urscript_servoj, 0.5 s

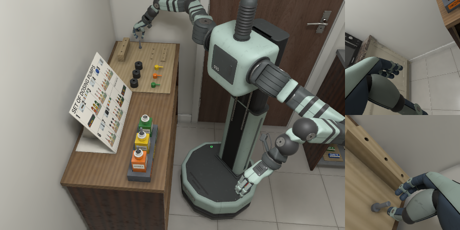R joints 95 121 75 63 43 -10 -99, 129 -779 95, 0 0 -100, 71 -71 0, 23, tips 13 21 105, 19 57 106, 5 57 105, -8 34 55. L joints 128 112 76 132 80 7 -74, 340 417 193, 1 0 -100, -100 6 -1, 81, tips 13 10 103, 18 -89 104, 3 -89 105, -11 -90 102. Torso joints 776. Base. Camera 831 685 1067, -38 -57 -73, -84 55 0
servoj([1.6519, 2.1141, 1.3091, 1.0939, 0.7455, -0.1729, -1.7244]) # right
rq_move(182) # right
set_thumb([0.013, 0.021, 0.105]) # right
set_index([0.019, 0.057, 0.106]) # right
set_middle([0.005, 0.057, 0.105]) # right
set_ring([-0.008, 0.034, 0.055]) # right
servoj([2.2352, 1.9634, 1.3307, 2.3061, 1.3891, 0.1242, -1.2904]) # left
rq_move(0) # left
set_thumb([0.013, 0.010, 0.103]) # left
set_index([0.018, -0.089, 0.104]) # left
set_middle([0.003, -0.089, 0.105]) # left
set_ring([-0.011, -0.090, 0.102]) # left
set_torso([0.776])
set_base([0.000, 0.000, 0.0000])

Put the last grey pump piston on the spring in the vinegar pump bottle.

servoj([1.6756, 2.1118, 1.2723, 1.0877, 0.7211, -0.1608, -1.7150]) # right
set_base([0.000, 0.000, 0.0002])
